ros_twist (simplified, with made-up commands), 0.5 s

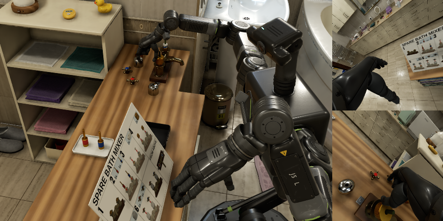R 399 -614 912, 0 0 -100, 98 -18 0, 33, tips 12 17 124, 15 85 126, 6 44 74, -10 40 66, -22 39 60. L 407 394 1214, 0 0 -100, -100 0 0, 96, tips 15 12 123, 21 -106 124, 4 -106 125, -13 -107 122, -28 -104 102. Base. Camera 579 870 1838, -14 -76 -64, -99 16 2

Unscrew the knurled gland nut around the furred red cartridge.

right_twist: {linear: {x: -0.052, y: -0.020, z: 0.003}, angular: {x: 0.00, y: 0.00, z: 0.00}}
right_gripper: {position: 0.043}
right_thumb: {thumb_x: 0.001, thumb_y: -0.016, thumb_z: 0.000}
right_index: {index_x: 0.000, index_y: 0.000, index_z: 0.000}
right_middle: {middle_x: 0.000, middle_y: 0.000, middle_z: 0.000}
right_ring: {ring_x: 0.000, ring_y: 0.000, ring_z: 0.000}
right_little: {little_x: 0.000, little_y: 0.000, little_z: 0.000}
left_twist: {linear: {x: -0.003, y: 0.002, z: 0.000}, angular: {x: 0.00, y: 0.00, z: 0.00}}
left_gripper: {position: 0.096}
left_thumb: {thumb_x: 0.000, thumb_y: 0.000, thumb_z: 0.000}
left_index: {index_x: 0.000, index_y: 0.000, index_z: 0.000}
left_middle: {middle_x: 0.000, middle_y: 0.000, middle_z: 0.000}
left_ring: {ring_x: 0.000, ring_y: 0.000, ring_z: 0.000}
left_little: {little_x: 0.000, little_y: 0.000, little_z: 0.000}
cmd_vel: {linear: {x: -0.001, y: 0.001}, angular: {z: -0.002}}
